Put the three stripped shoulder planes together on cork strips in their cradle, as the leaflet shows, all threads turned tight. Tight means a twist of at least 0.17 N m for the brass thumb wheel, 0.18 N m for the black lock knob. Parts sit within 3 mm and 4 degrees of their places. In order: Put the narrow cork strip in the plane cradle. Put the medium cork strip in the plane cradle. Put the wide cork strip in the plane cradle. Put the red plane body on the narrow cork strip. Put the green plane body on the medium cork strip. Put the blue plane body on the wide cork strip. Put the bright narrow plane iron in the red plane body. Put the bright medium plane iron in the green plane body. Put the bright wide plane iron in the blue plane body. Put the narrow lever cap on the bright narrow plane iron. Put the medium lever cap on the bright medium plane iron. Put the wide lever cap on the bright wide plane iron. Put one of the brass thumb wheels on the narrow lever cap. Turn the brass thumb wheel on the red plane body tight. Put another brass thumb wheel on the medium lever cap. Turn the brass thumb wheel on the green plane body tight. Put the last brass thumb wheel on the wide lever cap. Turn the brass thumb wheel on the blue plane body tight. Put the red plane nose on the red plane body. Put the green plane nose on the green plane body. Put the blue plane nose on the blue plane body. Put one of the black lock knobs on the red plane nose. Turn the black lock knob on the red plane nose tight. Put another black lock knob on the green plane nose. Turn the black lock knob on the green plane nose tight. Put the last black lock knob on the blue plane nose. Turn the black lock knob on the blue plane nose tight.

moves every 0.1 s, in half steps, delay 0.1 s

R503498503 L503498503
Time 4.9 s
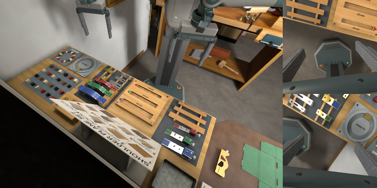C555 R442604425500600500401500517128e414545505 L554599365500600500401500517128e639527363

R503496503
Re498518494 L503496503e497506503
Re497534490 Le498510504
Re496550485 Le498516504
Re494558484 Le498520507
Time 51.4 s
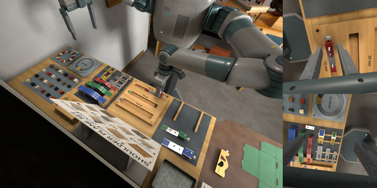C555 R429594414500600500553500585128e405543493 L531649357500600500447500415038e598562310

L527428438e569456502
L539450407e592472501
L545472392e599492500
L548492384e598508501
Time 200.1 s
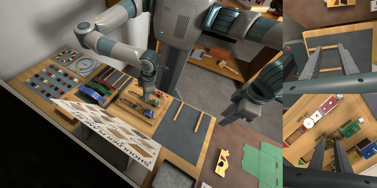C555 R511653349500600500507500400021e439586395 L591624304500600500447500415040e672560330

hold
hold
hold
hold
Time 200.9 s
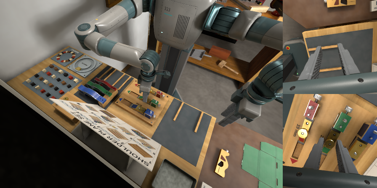C555 R511653349500600500476500403031e439587395 L591624304500600500447500415040e672560330

R500498503500474500500
R500498503500430500500
R500498503500388500500e500482497
R500498503500366500500
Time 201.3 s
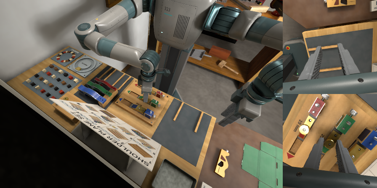C555 R511653349500600500499500400031e440586395 L591624304500600500447500415040e672560330

R500498503499360498500
R500498503499358498500
R498498501499358498500
R498498501498358501500
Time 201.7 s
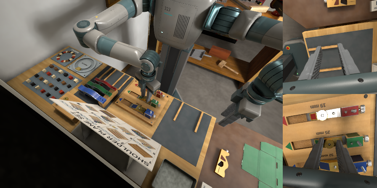C555 R511653349500600500573500432031e439583395 L591624304500600500447500415040e672559330

R500498503500358500500
R501498504500358500500
R500498503499358498500
R500498503499358498500
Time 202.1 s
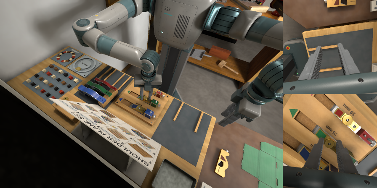C555 R511653349500600500600500509031e440582394 L591624304500600500447500415040e672559330

R497498503499358498500e502488499
R500498503500358500500
R500498503500358500500
R500500503500358500500
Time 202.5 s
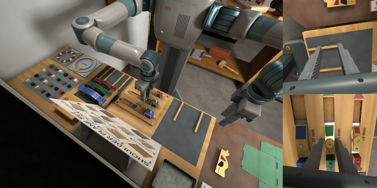C555 R511652349500600500559500581031e439579394 L590624304500600500447500415040e672559330

R500498503500358500500
R500498503500358500500
R500498503500358500500
R500498503499358498500
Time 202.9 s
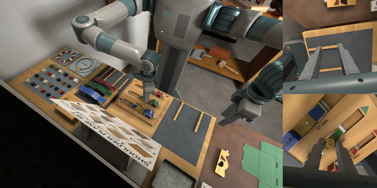C555 R511653349500600500479500598031e439578394 L591624304500600500447500415040e672559330

R500498503499360498500
R500498503500360500500
R498498501500358500500
R498498501500358500500
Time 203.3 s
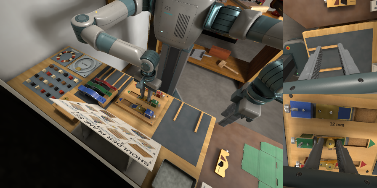C555 R511653349500600500413500549031e439577394 L591624304500600500447500415040e672559330

R500498503500358500500
R498498504500358500500e500488497
R498498504500384500500
R500498503500428500500
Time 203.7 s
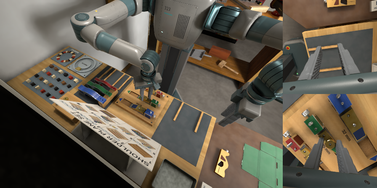C555 R511653349500600500405500468031e439576394 L591624304500600500447500415040e672559330

hold
hold
hold
hold
R500500503498500501469
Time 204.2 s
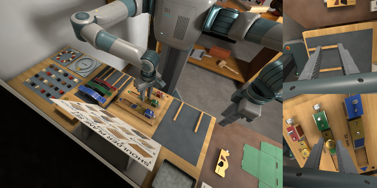C555 R511653349500600501414500448031e440575394 L591624304500600500447500415040e672560330

hold
hold
hold
R500498503499526498500
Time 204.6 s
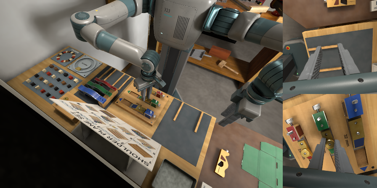C555 R511653349499600500414500448021e440575394 L590624304500600500447500415040e672560330

R500498503499572498500
R500498503500612500500
R500498503502634499500
R500500503502640499500
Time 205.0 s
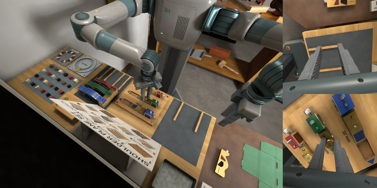C555 R511653349500600500402500479021e440575394 L591624304500600500447500415040e672561330

R500500503500644500500
R501498504500644500500e502502499
R501498504500644500500
R503498503500642500500
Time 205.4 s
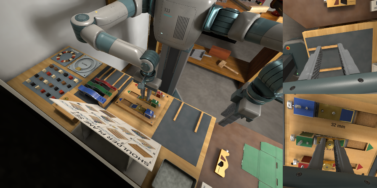C555 R511653349500600500419500559021e439576394 L590624304500600500447500415040e672561330

R503498503500642500500
R503498503500644500500
R503498503500644500500
R503498500499644498500
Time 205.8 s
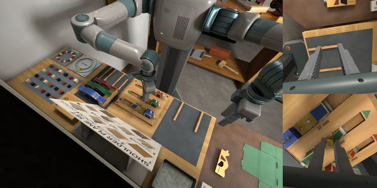C555 R511653349499600500491500600021e439577394 L590624304500600500447500415040e672561330

R503498500499642498500
R503498500499644498500e500504500
R503498500499644498500
R503498500499644498500
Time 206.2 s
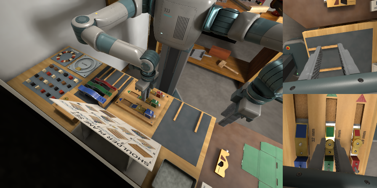C555 R511653349500600500569500572021e439578394 L590624304500600500447500415040e672561330

R502498499500642500500
R502498499500642500500
R502498499498644501500
R502498499498644501500
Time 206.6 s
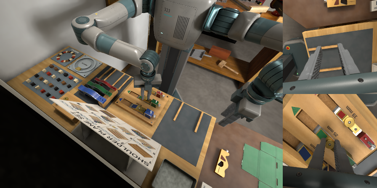C555 R511653349500600501600500495021e439580394 L591624304500600500447500415040e672560330

R500498500498644501500
R500498500500620500500e500504500
R501498502499576498500
R501498502
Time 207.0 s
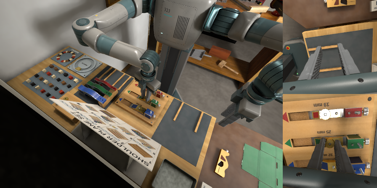C555 R511653349500600500565500424024e439581394 L590624304500600500447500415040e672560330

hold
hold
hold
R501498502500500500511
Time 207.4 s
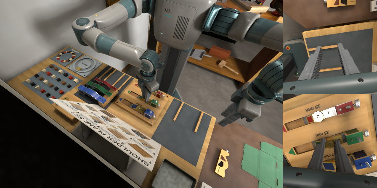C555 R511653349500600500553500415022e439581395 L591624304500600500447500415040e672561330

hold
hold
hold
hold
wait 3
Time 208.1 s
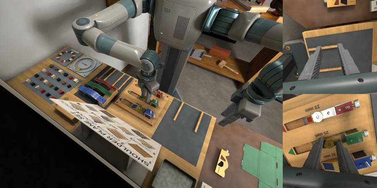C555 R511653349500600500553500415033e439581394 L591624304500600500447500415040e672561330

R495494504500496500500
R488482505500492500500
R470472507500484500500
R448466513500472500500
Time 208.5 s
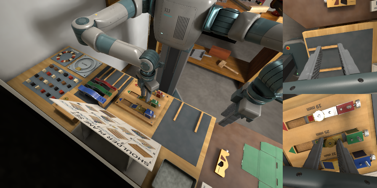C555 R510651349500600500555500416033e439580395 L591624304500600500447500415040e672561330

R419468519498456501500
R393470522500442500500
R377476525500432500500
R370480526500428500500
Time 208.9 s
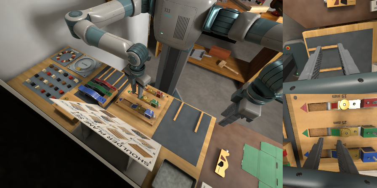C555 R496646351500600500575500434033e430577402 L591624304500600500447500415040e672561330

R369486527500426500500
R367488528500426500500
R367492528500426500500
R366492527500426500500
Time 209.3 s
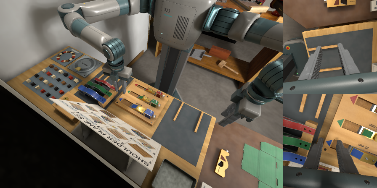C555 R473644355500600500596500472033e418575417 L591624304500600500447500415040e672561330

R366494524498428501500e456494579
R366494521498430501500e465492574
R365492517498432501500
R366492511500434500500
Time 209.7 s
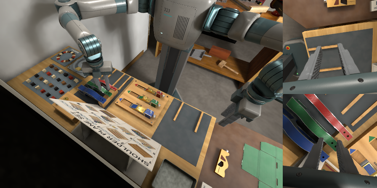C555 R450643358500600500599500515033e410574432 L590624304500600500447500415040e672560330

R365490504500440500500
R366490496500446503500
R368490483500456503500
R374488465500468503500
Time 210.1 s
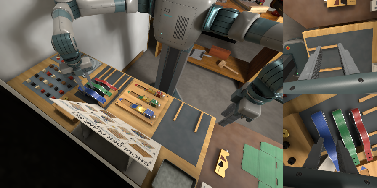C555 R427642358501600500588499548033e406574441 L590624304500600500447500415040e672561330

R385490453
R400496446498492501500
R420508452
R444518461
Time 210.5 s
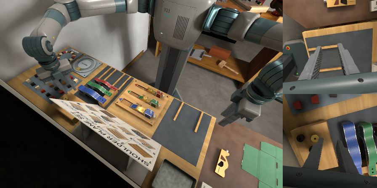C555 R408641350501600501582499557033e407574437 L590624304500600500447500415040e672561330

R465524477
R481522487
R493516495
hold
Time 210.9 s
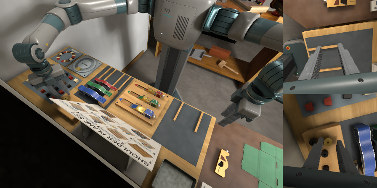C555 R401644346501600500582499557033e410576431 L590624304500600500447500415040e672561330

hold
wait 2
R500500500
R500504497
R500508494
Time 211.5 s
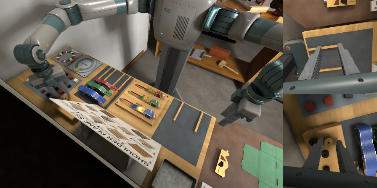C555 R401645345500600500582500557033e410576431 L590624304500600500447500415040e672561330

R500510497
R500514500
R500518503
R500518503
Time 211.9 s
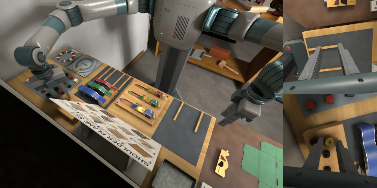C555 R401647344500600500582500557033e411577430 L590624304500600500447500415040e672561330

R500514503
hold
R501502502
hold
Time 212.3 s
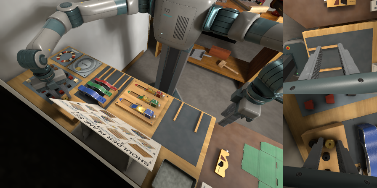C555 R401650344500600500582500557033e411579430 L590624304500600500447500415040e672561330

hold
hold
R500498503500500500467
hold
hold
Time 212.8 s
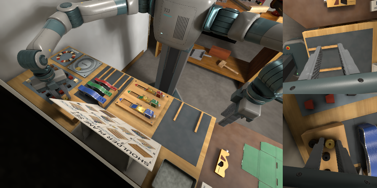C555 R401650344500600500582500557022e411579430 L590624304500600500447500415040e672561330

hold
R500496503
R501484504
R505470509500498500500
R513456528500492500500
R525452552500484500500
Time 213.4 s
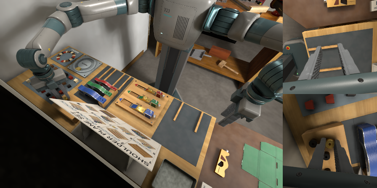C555 R401648345500600500582500557022e411578430 L590624304500600500447500415040e672561330

R543460582500470500500e467478575
R560474599500456500500e468484590
R587488588502432499500e475494570
R613498559503408497500e490500537
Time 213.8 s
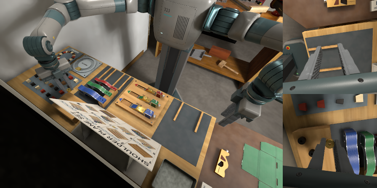C555 R407641356499600499572501569022e405574442 L590624304500600500447500415040e672560330

R631500523503388497500e504502486
R638502493503380497500e514500457
R640502474502376499500
R638500462502376499500
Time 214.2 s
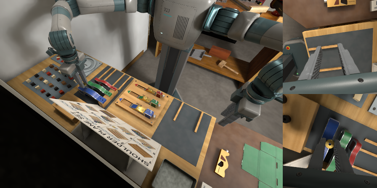C555 R427641362499600500521501598022e404574445 L590624304500600500447500415040e672561330

R636500456502378499500
R633498453502380499500
R631500450499380498500
R630500446499380498500
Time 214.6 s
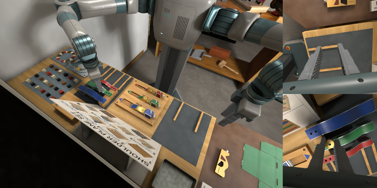C555 R451642355500600501450499587022e410574430 L590624304500600500447500415040e672561330

R628502444499380498500e563502400
R628502444499382498500e570500400
R628504444499382498500e575502400
R625506447499384498500e581504403
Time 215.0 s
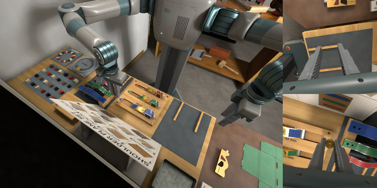C555 R473642346500600500405500532022e421574413 L591624304500600500447500415040e672561330

R613508452498392501500
R600510458497406500500
R579514467497426500500
R559516477499444498500
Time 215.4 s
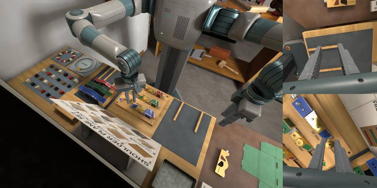C555 R493644337500600501405500468022e435575398 L591624304500600500447500415040e672560330

R537514485499464498500
R522512492499478498500
R509508498
hold
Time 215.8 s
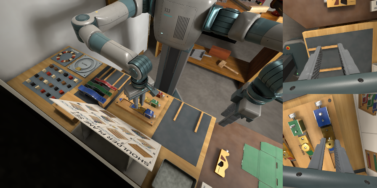C555 R502647333500600500417500444022e441577393 L591624304500600500447500415040e672560330

hold
R500498503
hold
R500498503500498500500
R500506503500490500500
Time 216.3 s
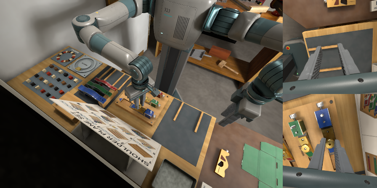C555 R502647333500600500418500443022e441577393 L591624304500600500447500415040e672560330

R500512500500482500500
R500516500
R500512503
R500508503498498501500
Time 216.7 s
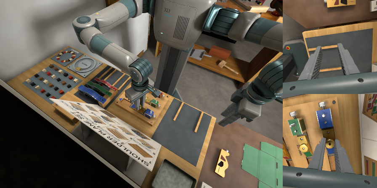C555 R502650333500600500423501436022e441578393 L591624304500600500447500415040e672560330

R501504502
R501502502
R500502503
R500502503
